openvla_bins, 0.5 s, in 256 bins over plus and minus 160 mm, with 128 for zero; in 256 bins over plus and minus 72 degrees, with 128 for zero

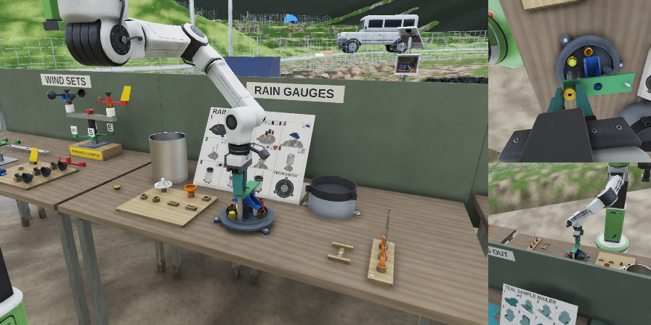R -14 85 1035, 0 95 32, 38 -30 88, 24. Base. Camera 548, 0 -95 -33

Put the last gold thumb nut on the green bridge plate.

128 124 127 128 128 128 108 128 128 128
